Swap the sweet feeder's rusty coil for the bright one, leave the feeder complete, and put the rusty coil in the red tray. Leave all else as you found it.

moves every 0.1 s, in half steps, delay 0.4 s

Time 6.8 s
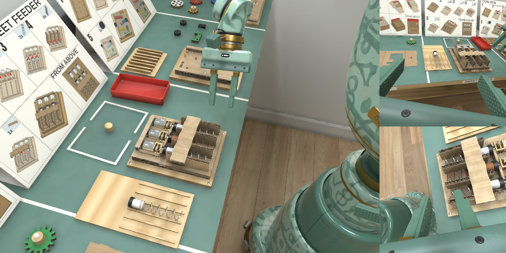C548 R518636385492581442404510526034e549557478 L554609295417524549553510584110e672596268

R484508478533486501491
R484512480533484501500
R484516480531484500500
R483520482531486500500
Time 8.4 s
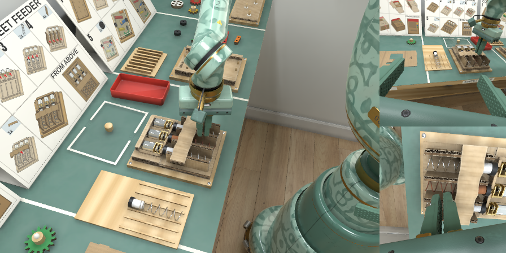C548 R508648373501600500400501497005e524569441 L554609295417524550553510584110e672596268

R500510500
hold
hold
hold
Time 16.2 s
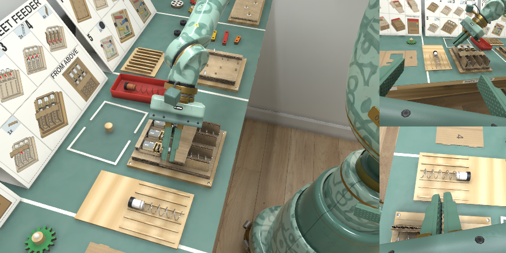C548 R489642348483577439402481504005e528574445 L554609295417524549553510584110e672596268

R503522497
hold
R500500502
hold
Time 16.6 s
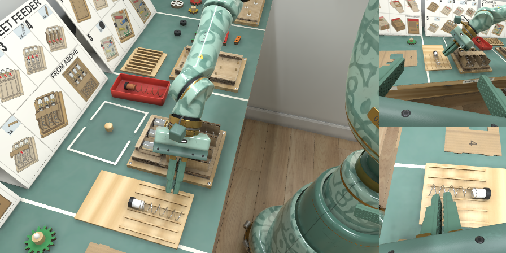C548 R491652336483577439402481504005e527581432 L554609294417524550553510584110e672596268

R498502500
R491512496504500499500
R486524491509500498500
R487530485
R492528482504500501500
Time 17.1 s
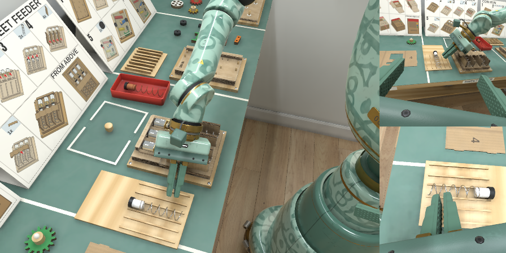C548 R491654336483577438402481504005e528582430 L554609295417524550553510584110e672596268

R495520485502500500500
R498512491
R499506496
R500502498
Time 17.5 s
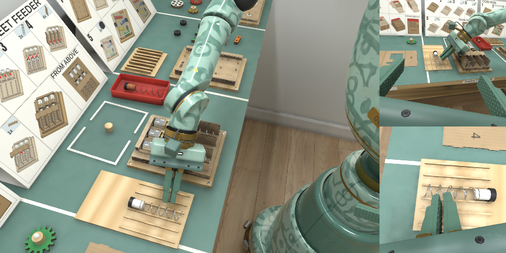C548 R489659334484579441402482503005e527583424 L554609294417524550553510584110e672596268

hold
hold
R500498502500500500495
hold
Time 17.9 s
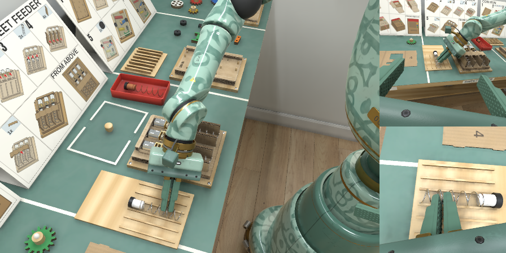C548 R488662331484580442402482503005e528585420 L554609295417524550553510584110e672596268

R500496500
R500482500
R502464500
R507442504
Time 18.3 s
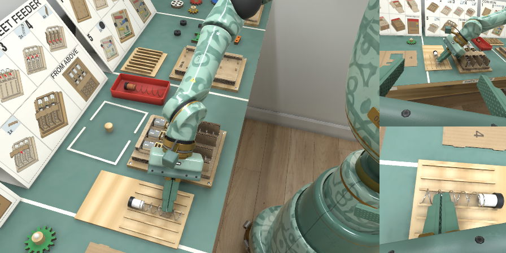C548 R488662332484580442402482503001e528585420 L554609295417524550553510584110e672596268

R514426511502500500500
R533430527511500496500
R552446544520500492500
R564472554526500491500
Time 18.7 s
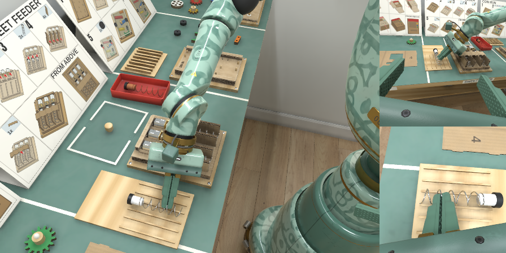C548 R488657332483580442402482503001e526583422 L554609295417524550553510584110e672596268

R569494560531500490500
R571504562533500489500
R569504562535500489500
R571506562535498489500
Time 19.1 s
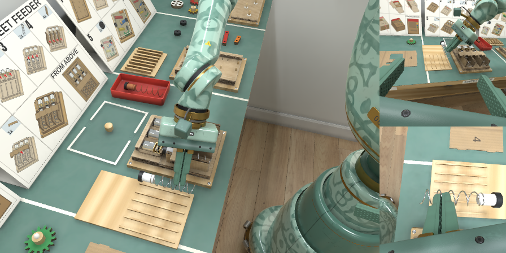C548 R496644339485586451401484502001e523575432 L554609295417524550553510584110e672596268

R571506562533498489500
R567504559531500488500
R562504554531500490500
R548502543524500493500
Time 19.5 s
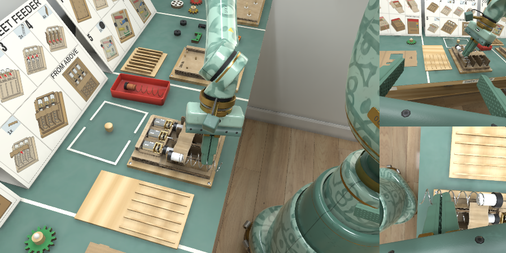C548 R511644352491596473400491499001e522570436 L554609295417524550553510584110e672596268

R533502529517500495500
R517502516509500496500
R507500506
hold
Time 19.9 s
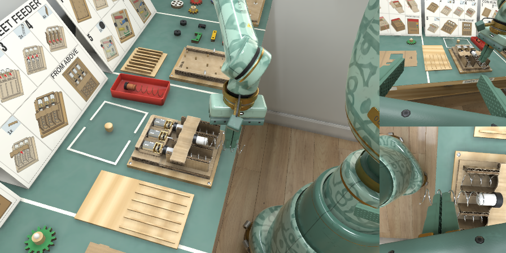C548 R525645365498600494400498498001e521567437 L554609295417524550553510584110e672596268

hold
R500512500502500502500
R500524500
R502538502500500502500
R500544502500500502500
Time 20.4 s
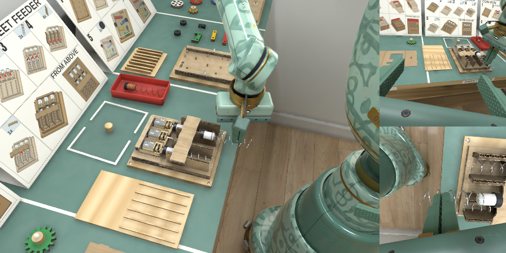C548 R528645368500600499400500498001e520566436 L554609295417524550553510584110e672596268

R493538503
R487524503
R472512508
R456504513
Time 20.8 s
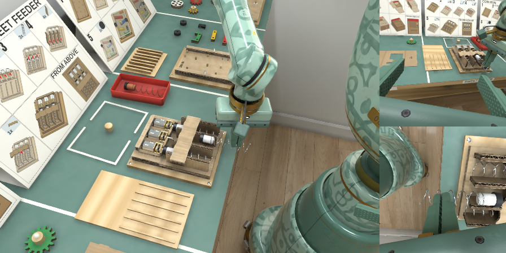C548 R528650368499600500400499498001e521569435 L554609294417524550553510584110e672596268

R445500517
R445500517
R456500513
R469498510
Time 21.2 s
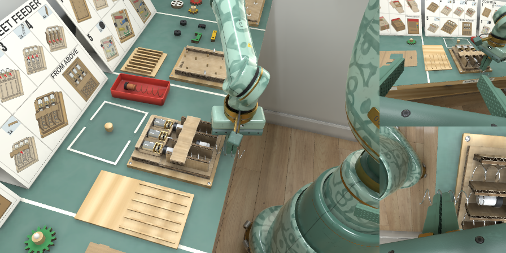C548 R524656369498600500400498498001e522571435 L554609294417524550553510584110e672596268

R485498505
hold
hold
R500500500
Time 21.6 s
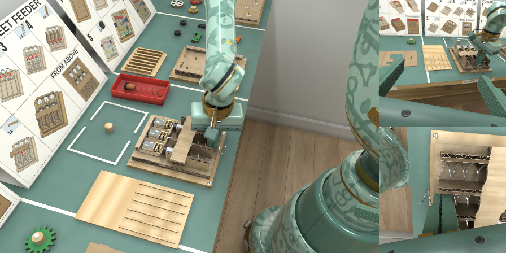C548 R513656372498600500400498498001e522569437 L554609295417524550553510584110e672596268

R496500501
R493500503
R491500502
R491498502
R491498502
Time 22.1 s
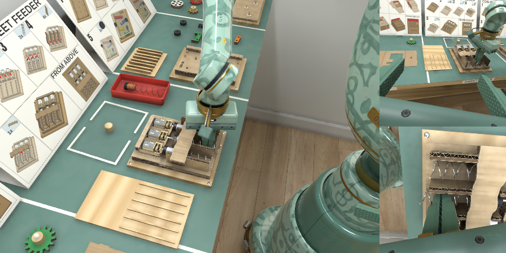C548 R511656372498600500400498498001e522569437 L554609295417524550553510584110e672596268

R491500504
R491500504
R491498502
R489498504
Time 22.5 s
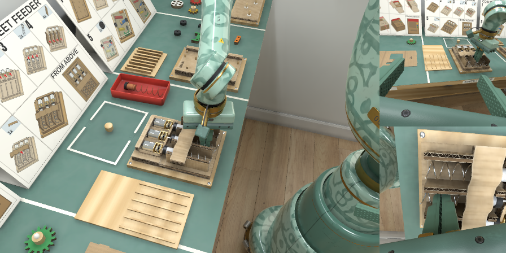C548 R509656373498600500400498498001e522569437 L554609295417524550553510584110e672596268

R485500505
R481500504
R478500506
R478500506
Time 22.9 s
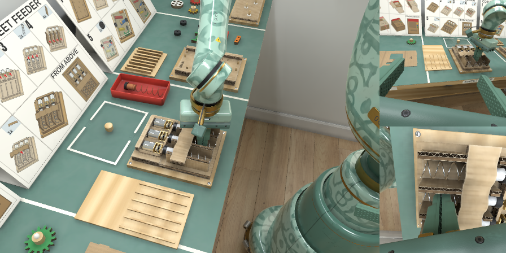C548 R508656373499600500400499498001e522569437 L554609295417524550553510584110e672596268

hold
hold
R489500504
R498500502501500506510
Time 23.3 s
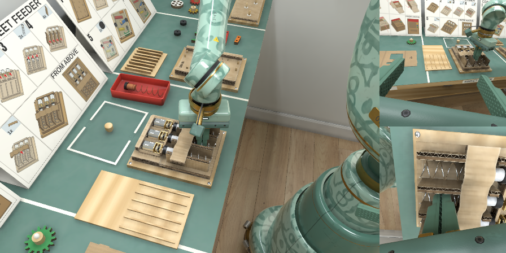C548 R508656373500600500400500498001e521568437 L555609294416524550553510584110e672596268

R500502500501500504507
hold
hold
R502496500
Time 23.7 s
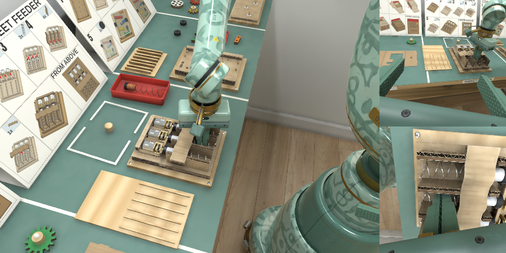C548 R508656373500600500400500498001e522568437 L555609294416524550553510584110e672596268

R500482500
R500466502500500500511
R500446500
R502432502496500501524
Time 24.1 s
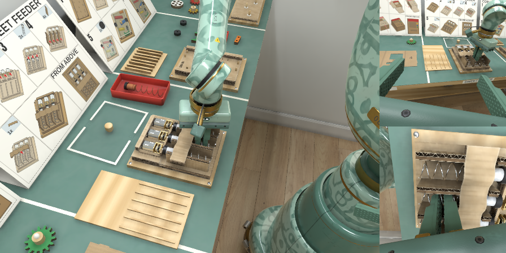C548 R508656373498600500400498498006e521569437 L554609295417524550553510584110e672596268

R507438508483500505500
R511452515472500506517
R512464519468500507500
R514472519468500507516
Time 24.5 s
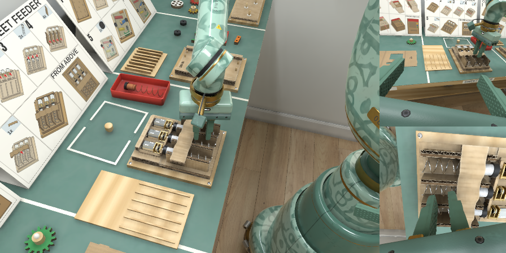C548 R507647373498600499400498498032e521565439 L554609295417524550553510584110e672596268

R514476519468500507500
R512474519467498509517
R512474519467498509500
R512476519468500507515
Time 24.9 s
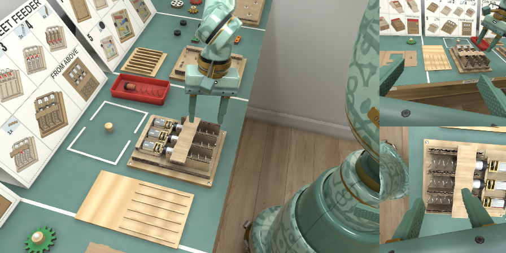C548 R510637377493598479400492499069e526560453 L554609295417524550553510584110e672596268

R513476517468500507500
R511478517470498508506
R509482514476498505500
R506486509485500503500
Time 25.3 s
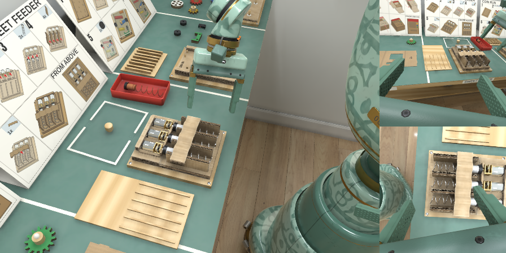C548 R512632381487589456401486501102e537557468 L554609295417524550553510584110e672596268

R503492503491500502500
hold
hold
hold
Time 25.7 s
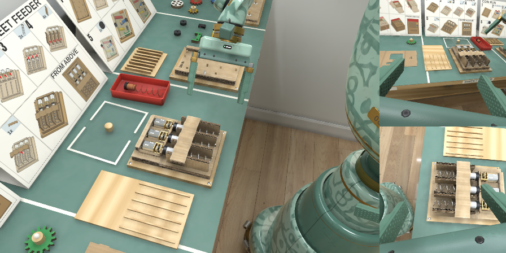C548 R514627384483578440402482503110e546552477 L554609295417524550553510584110e672596268

R500500500
hold
hold
hold
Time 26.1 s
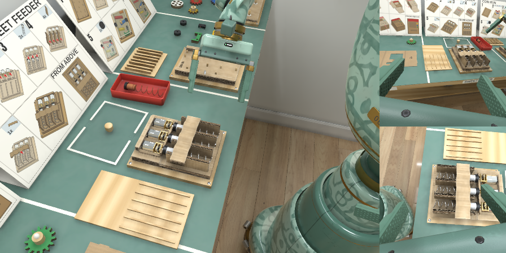C548 R515627384483576438402481504110e547551478 L554609295417524550553510584110e672596268

hold
hold
hold
hold
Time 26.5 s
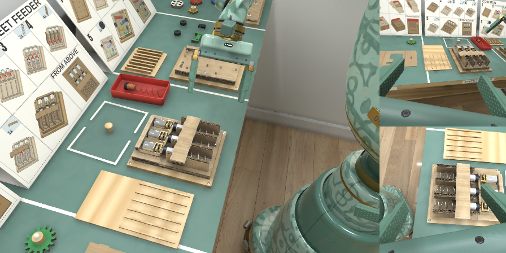C548 R515627384483577438402481504110e547551478 L554609295417524550553510584110e672596268

hold
hold
hold
hold
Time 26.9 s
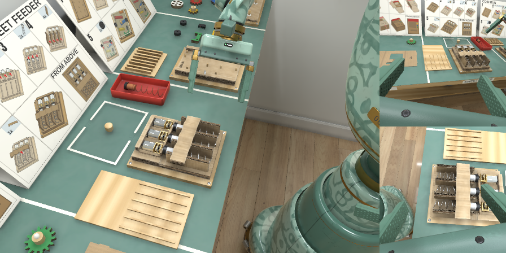C548 R515627384483577438402481504110e547551478 L554609295417524550553510584110e672596268

done
